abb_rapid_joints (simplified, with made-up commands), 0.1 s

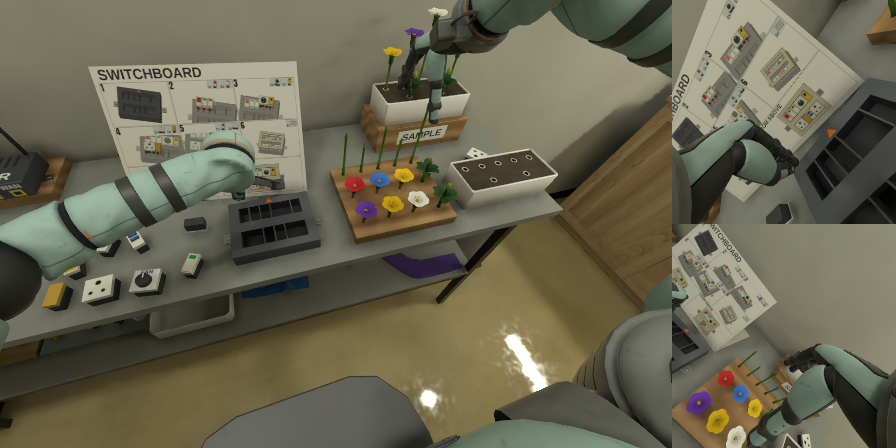R joints 84 88 -51 119 -128 95 -155, 487 -279 326, 0 0 -100, 100 0 0, 81, tips 13 -10 103, 18 89 104, 3 90 105. L joints 77 27 -67 83 66 -100 98, 589 33 86, 0 16 -99, -100 1 0, 0, tips 11 -38 103, 19 -41 105, 3 -44 105. Torso joints 236. Base. Camera 139 -27 551, 55 -21 -81, -30 -95 4
T_ROB_R: MoveAbsJ [84.1,88.5,-50.7,118.9,-127.7,95.2,-155.0], v10, fine, tool0;
T_ROB_R: g_MoveTo 80.6;
T_ROB_R: Set_thumb [12.6,-10.4,103.3];
T_ROB_R: Set_index [17.8,89.0,104.3];
T_ROB_R: Set_middle [3.4,89.6,105.3];
T_ROB_L: MoveAbsJ [76.7,26.9,-66.8,82.6,65.9,-100.1,98.1], v10, fine, tool0;
T_ROB_L: g_MoveTo 0.0;
T_ROB_L: Set_thumb [10.5,-38.4,102.6];
T_ROB_L: Set_index [19.1,-40.9,105.2];
T_ROB_L: Set_middle [3.0,-43.9,105.4];
Set_torso [235.8];
Set_base [0.0,0.0,0.0];

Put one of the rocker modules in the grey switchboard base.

T_ROB_R: MoveAbsJ [84.3,88.4,-50.7,118.9,-127.8,95.4,-154.9], v10, fine, tool0;
T_ROB_L: MoveAbsJ [72.2,34.2,-62.6,86.0,64.2,-87.9,91.9], v300, fine, tool0;
T_ROB_L: g_MoveTo 24.8;
T_ROB_L: Set_thumb [10.5,-17.4,103.6];
T_ROB_L: Set_index [20.1,-60.9,107.2];
T_ROB_L: Set_middle [2.0,-60.9,106.4];
Set_base [0.1,0.1,0.0];
